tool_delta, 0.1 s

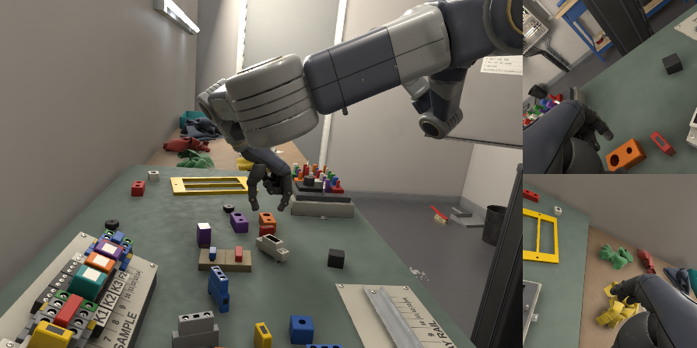R 205 104 1132, 0 100 0, -94 0 35, 96, tips 15 -12 123, 21 106 124, 4 106 125, -13 107 122, -28 104 102. L 38 276 730, 0 100 0, -98 0 -18, 24, tips 15 -20 124, 15 -74 126, 7 -44 74, -10 -40 66, -21 -39 59. Base. Camera 1179, 2 28 96, 100 -8 0

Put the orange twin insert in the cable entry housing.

R500500500500500500500 L499499515500500500495t500495499i500505499m500500499r500500500l500500500 B500500500
